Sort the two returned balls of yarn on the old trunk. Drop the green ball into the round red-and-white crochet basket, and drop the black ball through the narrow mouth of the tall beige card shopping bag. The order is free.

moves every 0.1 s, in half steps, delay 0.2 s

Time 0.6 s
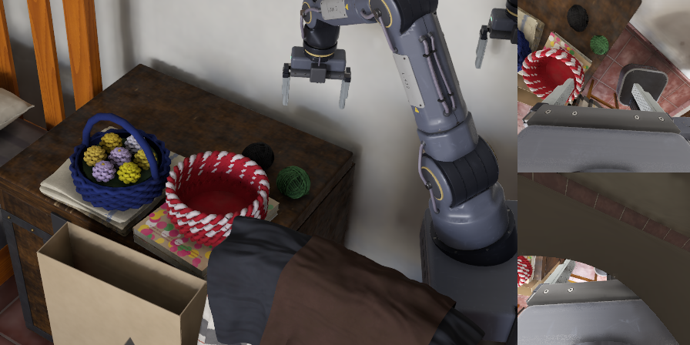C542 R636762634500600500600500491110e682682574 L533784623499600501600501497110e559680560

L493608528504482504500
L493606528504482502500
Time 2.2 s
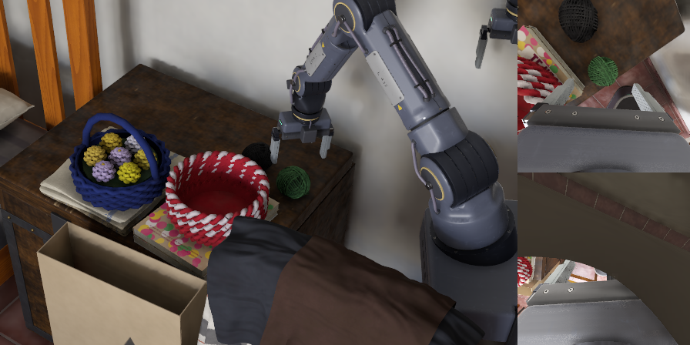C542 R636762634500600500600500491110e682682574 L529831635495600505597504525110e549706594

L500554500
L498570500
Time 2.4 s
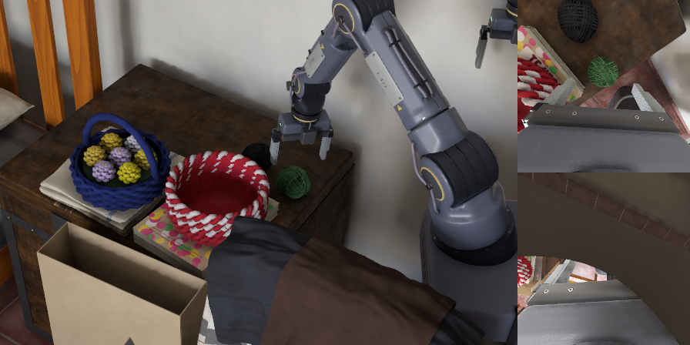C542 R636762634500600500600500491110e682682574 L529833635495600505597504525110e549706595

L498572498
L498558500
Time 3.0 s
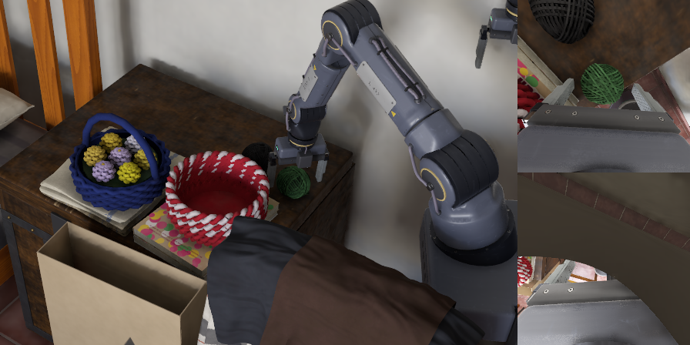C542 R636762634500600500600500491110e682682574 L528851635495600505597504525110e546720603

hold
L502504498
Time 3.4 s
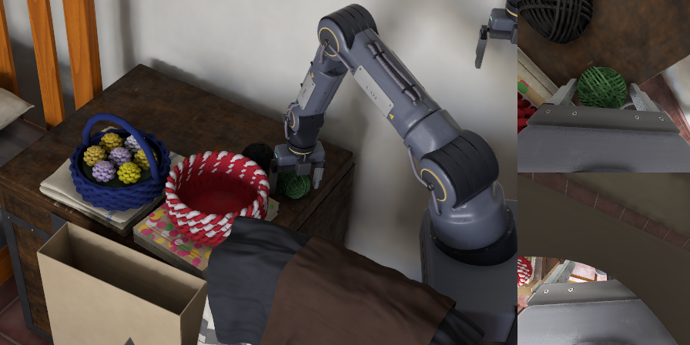C542 R636762634500600500600500491110e683682574 L528856636495600505597503525091e545725604

L500498498500500500472
hold
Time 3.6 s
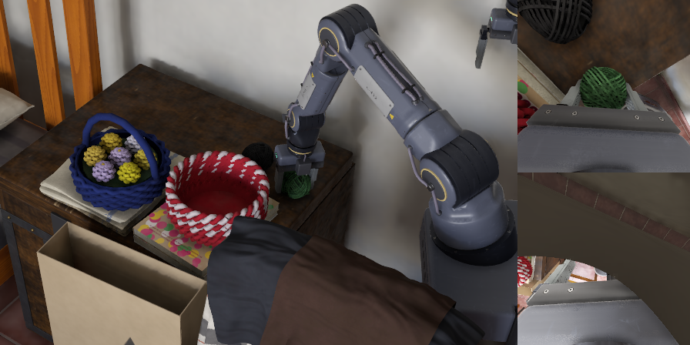C542 R636762634500600500600500491110e683682574 L528856636495600505597503525070e545725604

hold
hold
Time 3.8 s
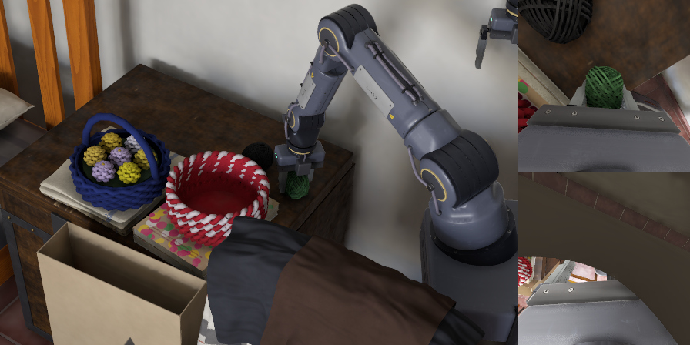C542 R636762634500600500600500491110e682682574 L528856635495600505597503525044e545725604

hold
hold
L502496498
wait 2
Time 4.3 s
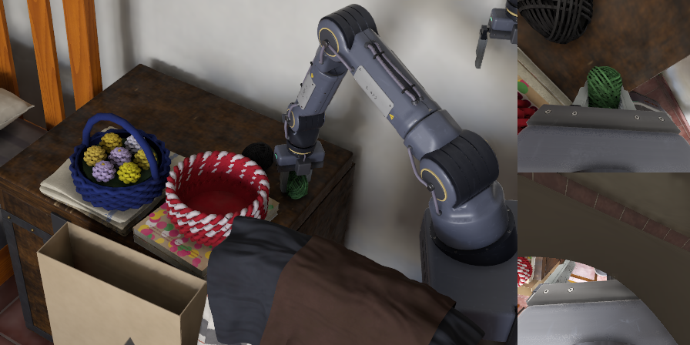C542 R636762634500600500600500491110e682682574 L528856635495600505597503525043e544725604

hold
L500484498
L496468498
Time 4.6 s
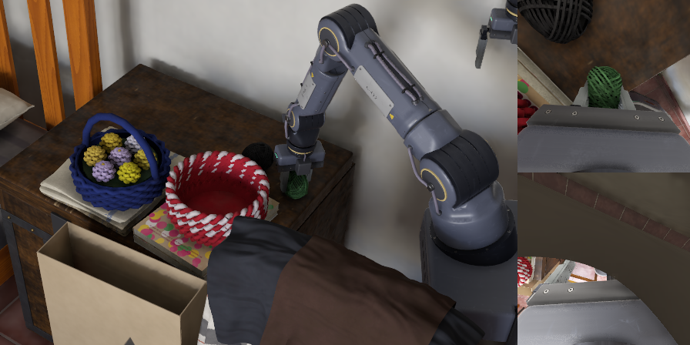C542 R636762634500600500600500491110e682682574 L528856635495600505597503525043e545725604

L486444498500496500500
L478428497500492500500
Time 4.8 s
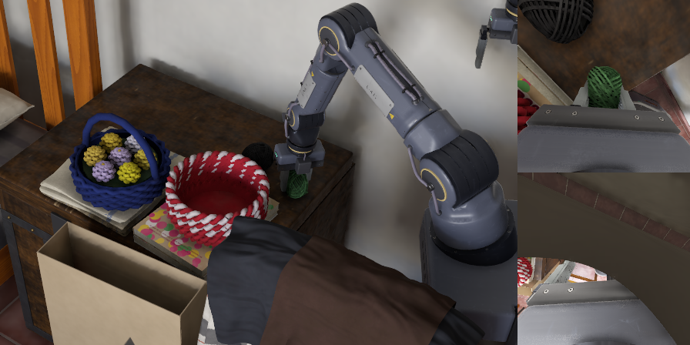C542 R636762634500600500600500491110e682682574 L528854635495600505597503525043e545724604

L468418495500486500500
L468422495500486500500
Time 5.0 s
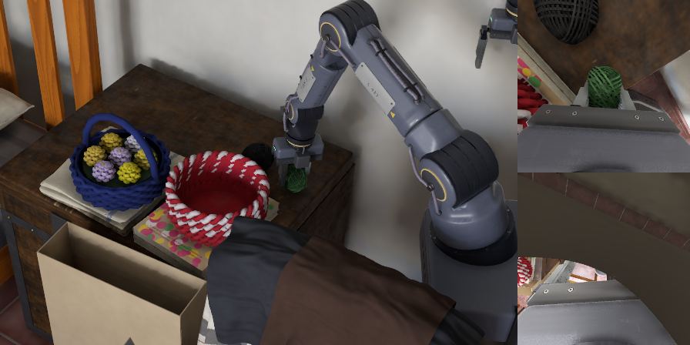C542 R636762634500600500600500491110e682682574 L525846635495600505596503528043e545718600

L474442495500488500500
L482458497500490500500
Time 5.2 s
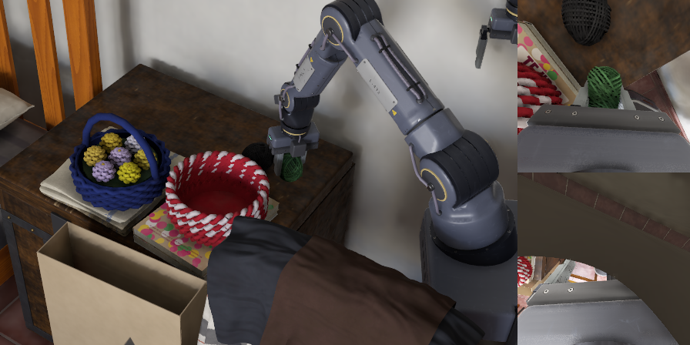C542 R636762634500600500600500491110e682682574 L523840635495600505595503532043e545715598

L490480496
hold
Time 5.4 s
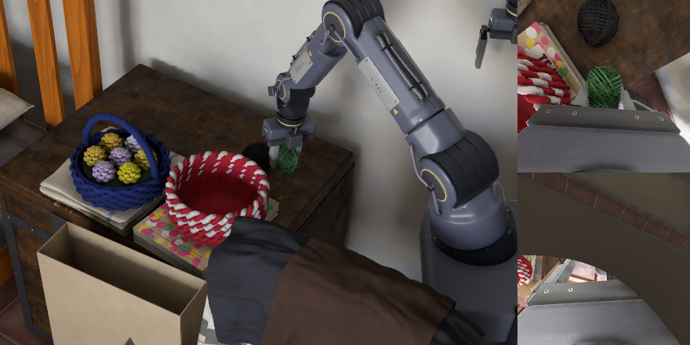C542 R636762634500600500600500491110e682682574 L520835635495600505593503536043e545711595

hold
hold
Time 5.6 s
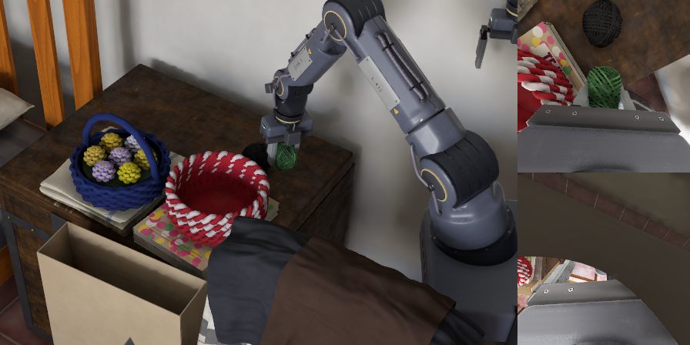C542 R636762634500600500600500491110e682682574 L519833634495600504593503537043e545709594

L500482496500496500500
L496464492500492500500
L486440484500484500500
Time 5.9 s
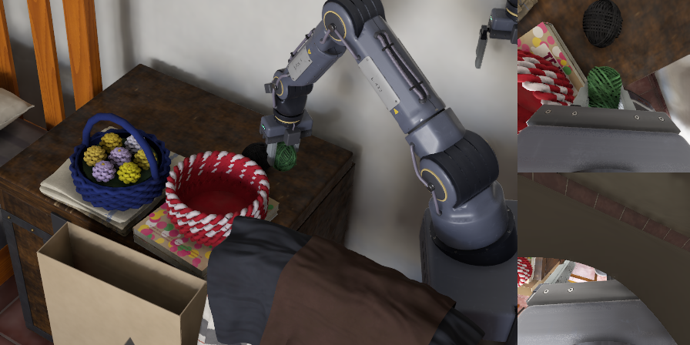C542 R636762634500600500600500491110e682682574 L519833634495600504593503537043e545709594

L473426473500476500500
L455420457500468498500
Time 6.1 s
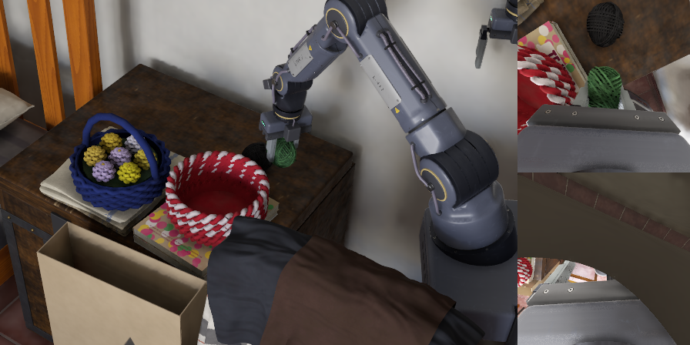C542 R636762634500600500600500491110e683682574 L518827633495600504591503542043e546705591

L440428444500466498500
L426446432500466498500
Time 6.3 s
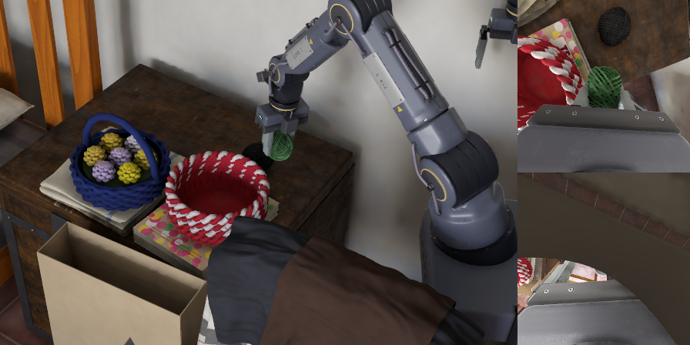C542 R636762634500600500600500491110e682682574 L515821631494600504587503549043e547703589

L418464422500466500500
L416488418500468500500
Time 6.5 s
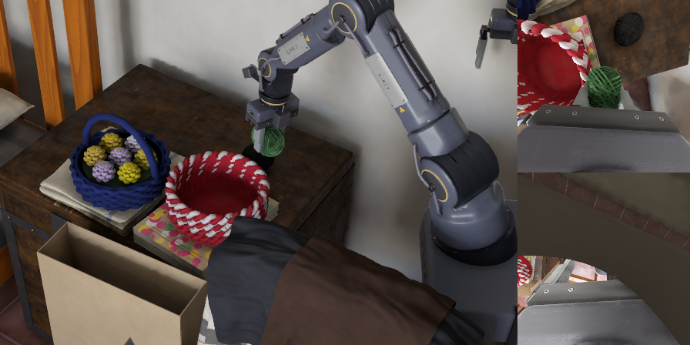C542 R636762634500600500600500491110e682682574 L508814625495600503581502559043e546699583

L418506422502472500500
L424532428502470498500
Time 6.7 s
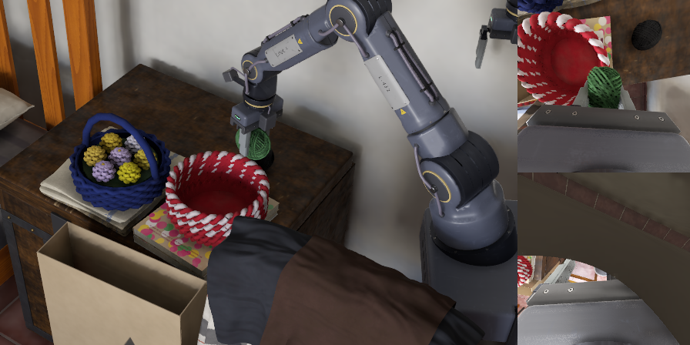C542 R636762634500600500600500491110e682682574 L500811617495600502573502569043e545697579

L430554436500468500500
L457580459500472500500
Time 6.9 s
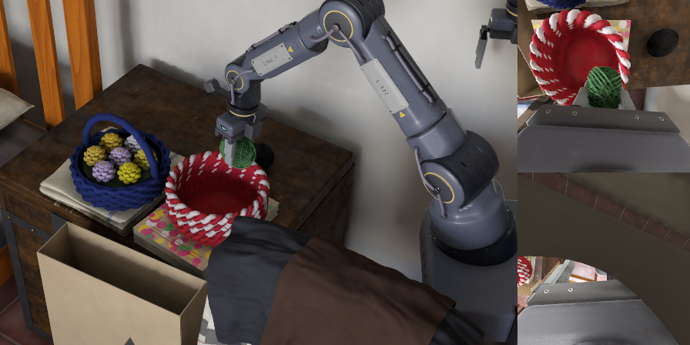C542 R636762634500600500600500491110e682682574 L489814607495600503563501578043e539700575

L479592477500478500500
L494584490500488500500
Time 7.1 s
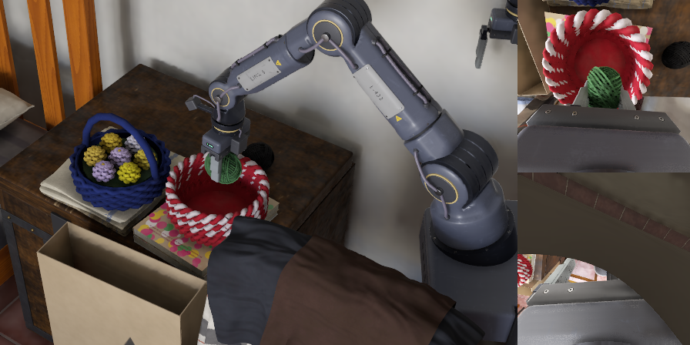C542 R636762634500600500600500491110e683682574 L484820603495600502556501583043e537703576

L500566498500496502540
L502548500500500502540
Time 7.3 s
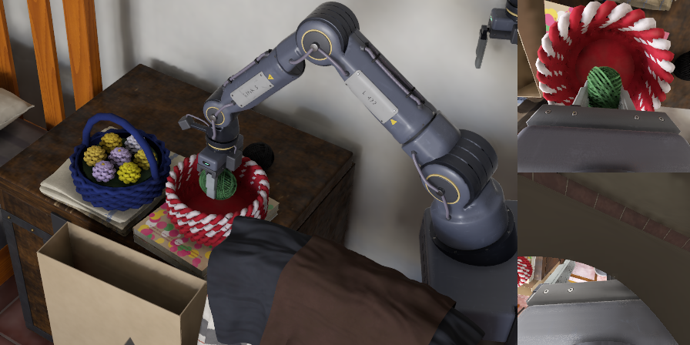C542 R636762634500600500600500491110e683682574 L483830601496600501550501586043e532709578

L502536498500500500540
L500520498502500500540
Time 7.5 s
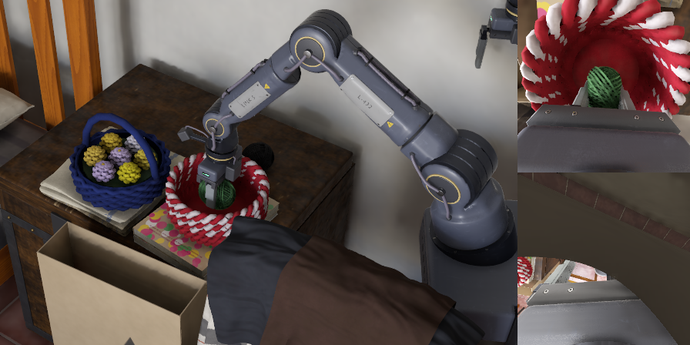C542 R636762634500600500600500491110e683682574 L483837601495600501550501587043e529716580

L502506498502500500540
L504498498500500500529
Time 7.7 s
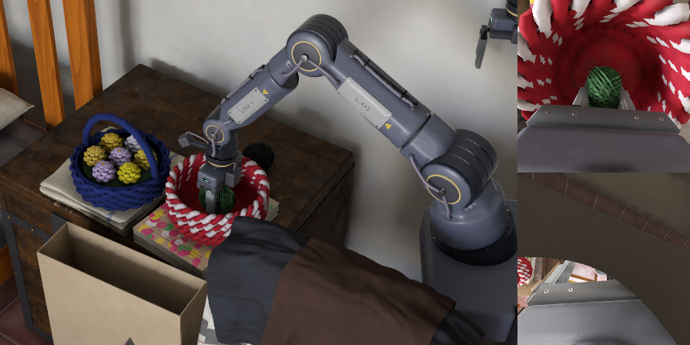C542 R636762634500600500600500491110e683682574 L483840601495600501550501587050e528717581

hold
hold
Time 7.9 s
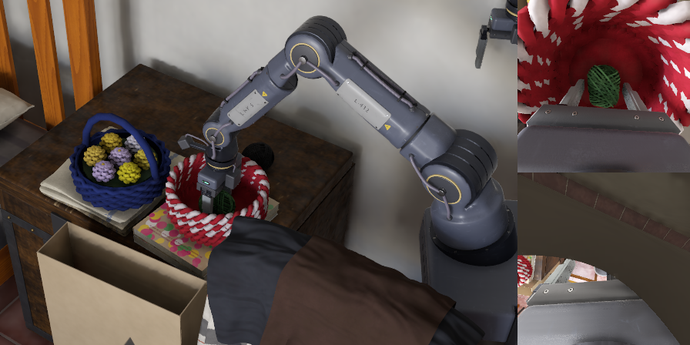C542 R636762634500600500600500491110e683682574 L483840601495600502550501587078e528718580

hold
hold
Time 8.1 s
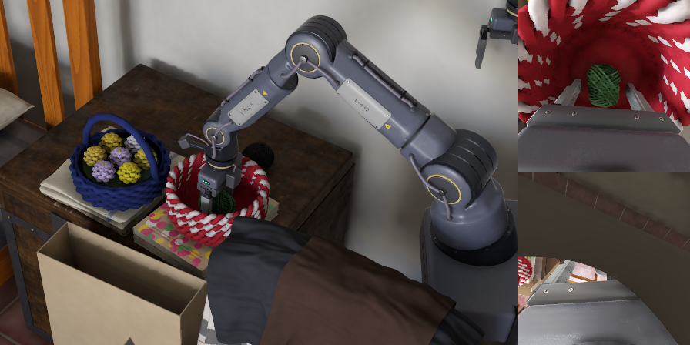C542 R636762634500600500600500491110e683682574 L483840601495600501550501587086e528718581

hold
L500482500
L500464500
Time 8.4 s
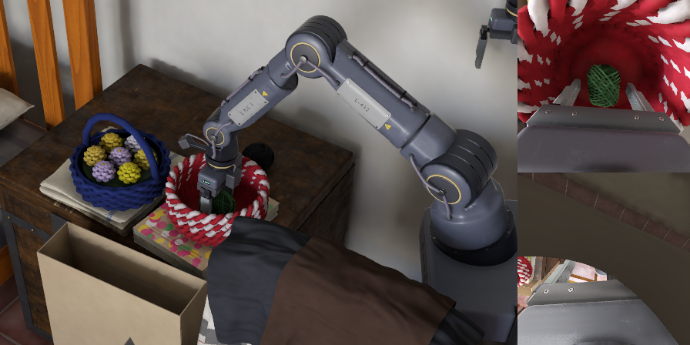C542 R636762634500600500600500491110e683682574 L483840601495600501550501587086e528718581

L502438498
L504418500
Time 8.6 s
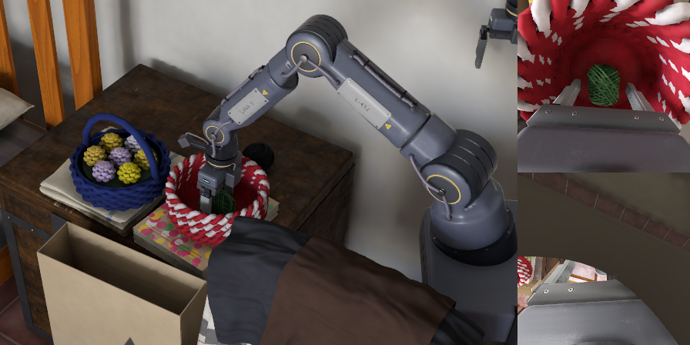C542 R636762634500600500600500491110e683682574 L483837601495600501550501587086e529716580

L506400512
L515400528500502500524
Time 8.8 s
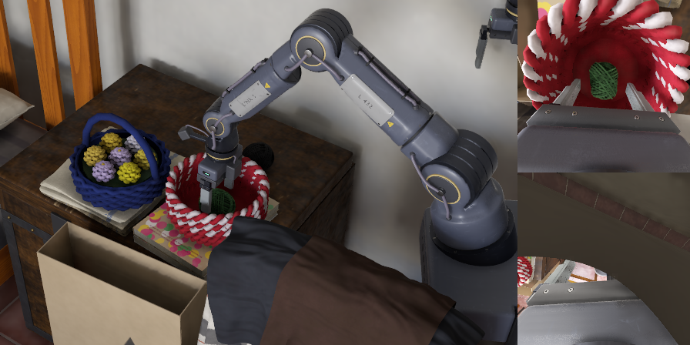C542 R636762634500600500600500491110e683682574 L483829601495600502550501587086e532710578

L530428555502512502500
L544460583504520502500
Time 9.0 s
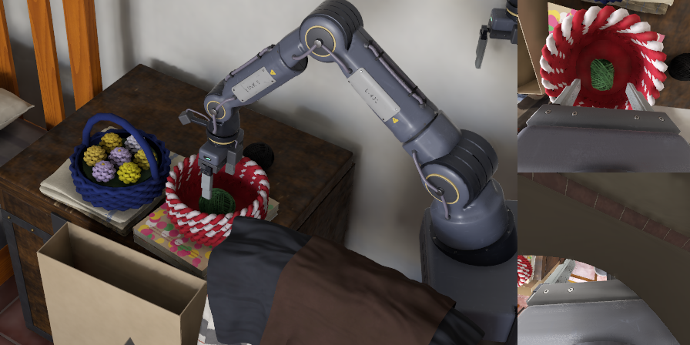C542 R636762634500600500600500491110e683682574 L484822603495600502550501587086e534707578

L553494599502522500500
L553512603502520500500
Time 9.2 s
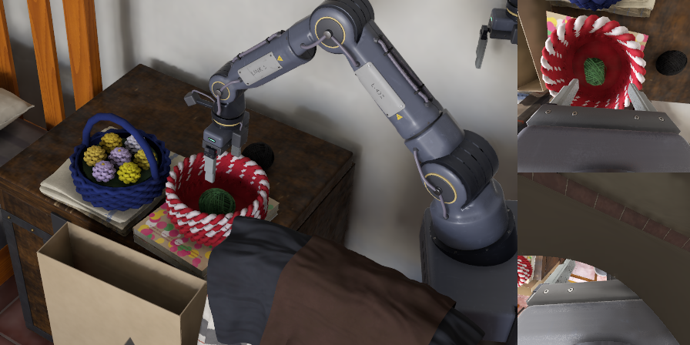C542 R636762634500600500600500491110e682682574 L487815609495600503554501584100e538702577

L551524601504520502500
L549528599504520502500
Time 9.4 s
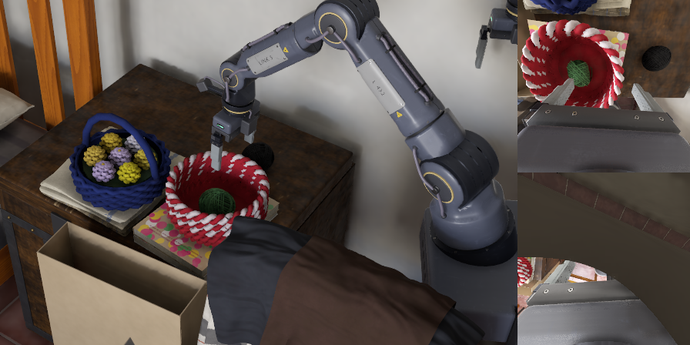C542 R636762634500600500600500491110e682682574 L492815620495600504560500580110e540702581

L549534599504522502500
L545540595504522502500
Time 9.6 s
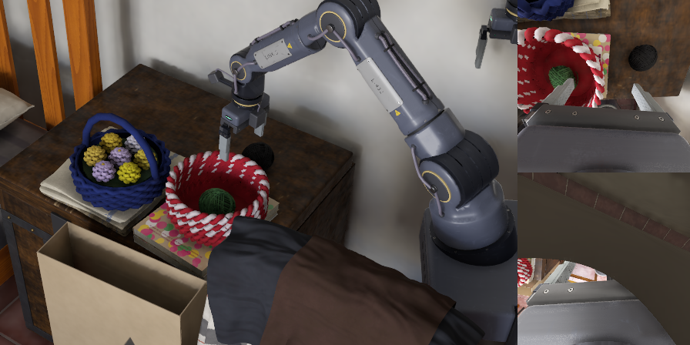C542 R636762634500600500600500491110e682682574 L497818630495600505566499575110e541705586

L540544589504520502500
L532542577504518502500
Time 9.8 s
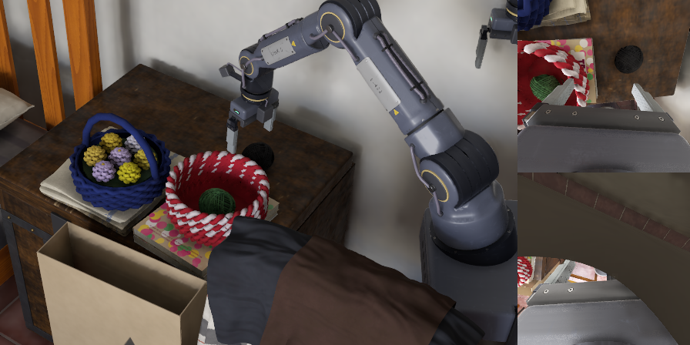C542 R636762634500600500600500491110e683682574 L502822640495600507571499570110e543709591

L522532555504514502500
L515522534
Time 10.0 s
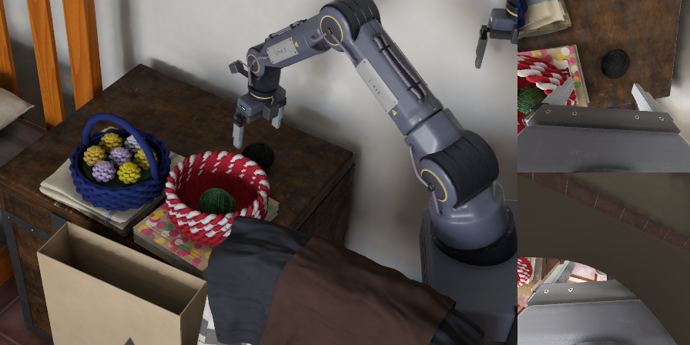C542 R636762634500600500600500491110e683682574 L506828651495600508577499564110e544717599

L508508516502504500500
L504502504
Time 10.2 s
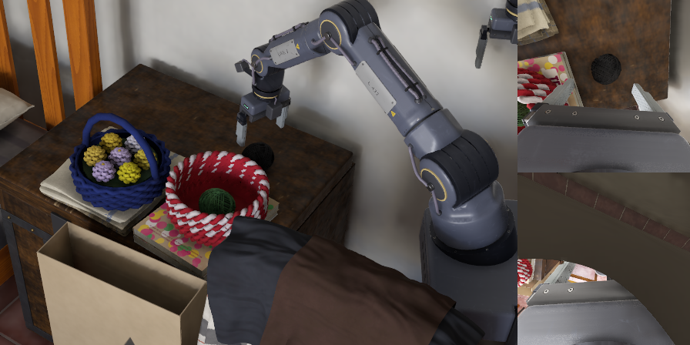C542 R636762634500600500600500491110e683682574 L507830655495599509579499561110e544719600

hold
hold
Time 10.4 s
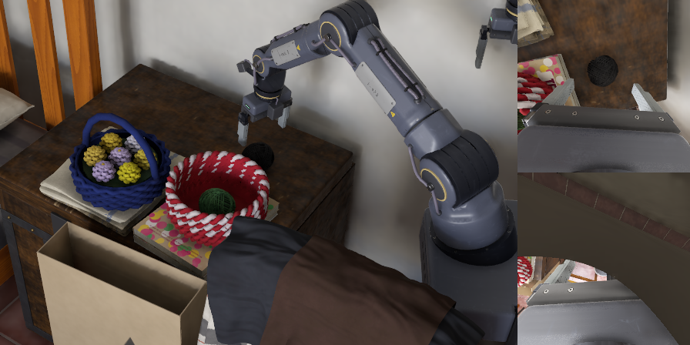C542 R636762634500600500600500491110e683682574 L508831656495599510580498560110e544721602

L500510500
L500528500
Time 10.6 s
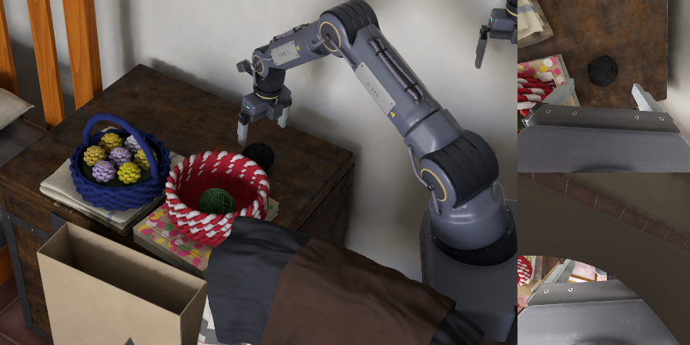C542 R636762634500600500600500491110e683682574 L508831656495599510580498560110e544721602

L500554502
L498568504
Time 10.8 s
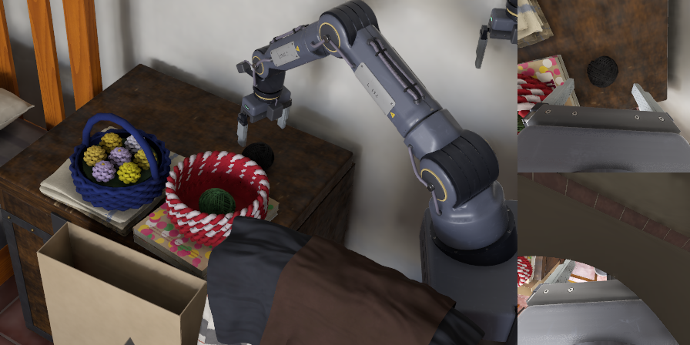C542 R636762634500600500600500491110e683682574 L508833656495599510580498560110e544721602

L498570504
L498560504
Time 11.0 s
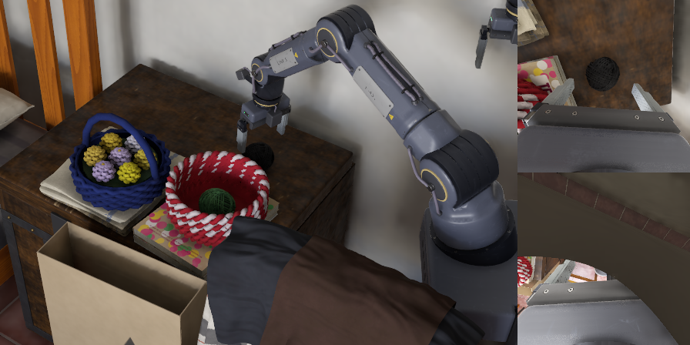C542 R636762634500600500600500491110e683682574 L508839657495599510580498560110e543725603

L500548502
L500538502500500500460
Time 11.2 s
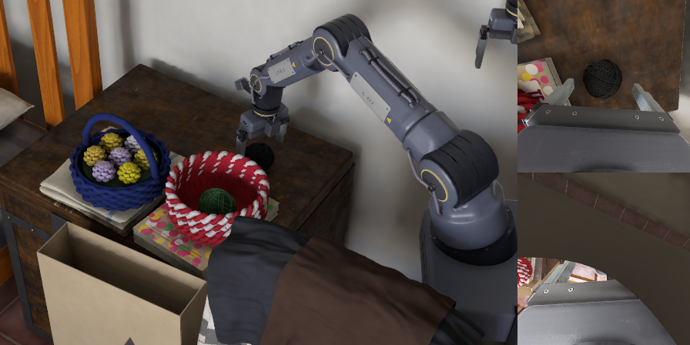C542 R636762634500600500600500491110e683682574 L507846657495599510580498560110e542731605

L500530500500500502460
L500526500500500502460
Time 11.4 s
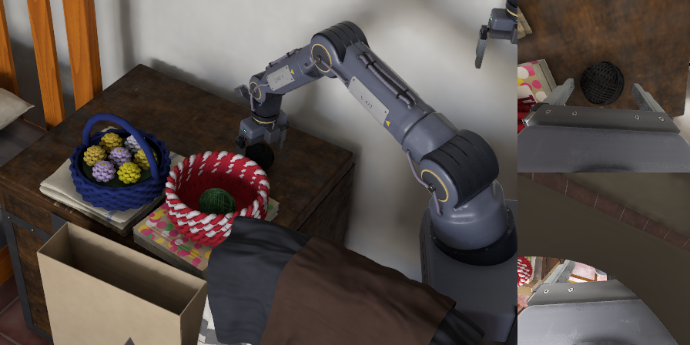C542 R636762634500600500600500491110e683682574 L507851658495599510580498560110e542736606

L500516500
L500506498500500500460
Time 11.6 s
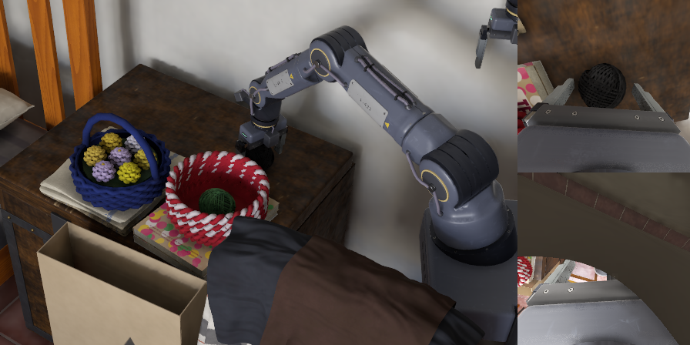C542 R636762634500600500600500491110e683682574 L507854658495599509580499560110e542739607

L500496498502500500460
L502496498502500500463
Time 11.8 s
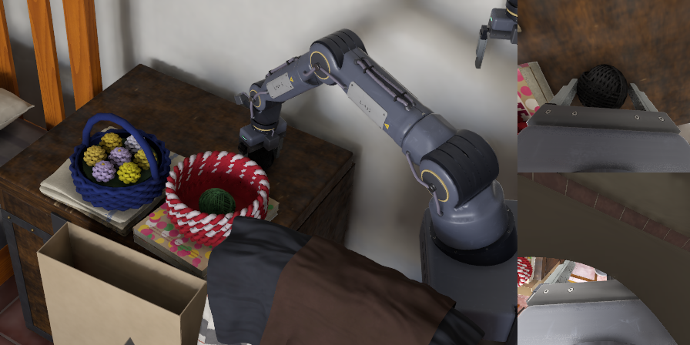C542 R636762634500600500600500491110e683682574 L507856658494599509580499560087e542741608

L502496500500500500500
hold
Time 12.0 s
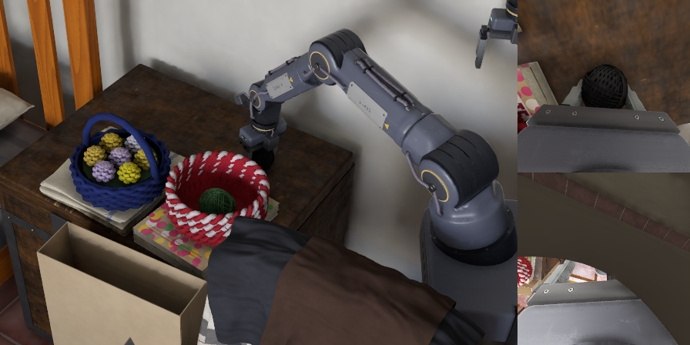C542 R636762634500600500600500491110e683682574 L507856658495599510580498560058e542741607

L502498498500500500497
hold
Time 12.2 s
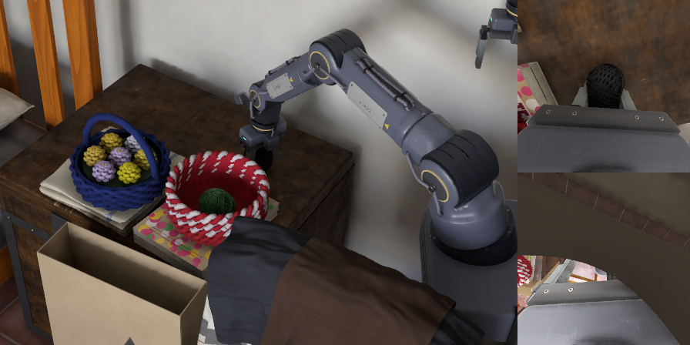C542 R636762634500600500600500491110e683682574 L507856658495599510580499560044e542741607

hold
hold
